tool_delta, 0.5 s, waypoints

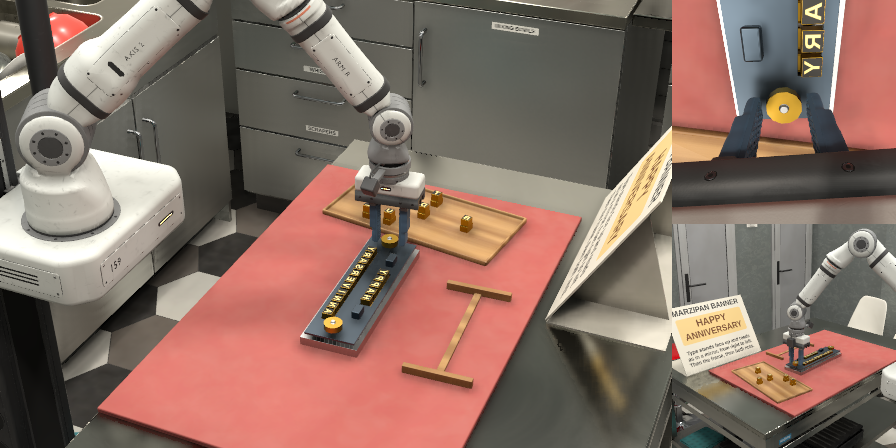R 72 1049 1632, 0 100 0, -94 0 33, 37. Base. Camera 1982, -1 53 85, 100 2 0

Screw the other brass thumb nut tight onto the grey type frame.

R500500500500500427500 B500500500
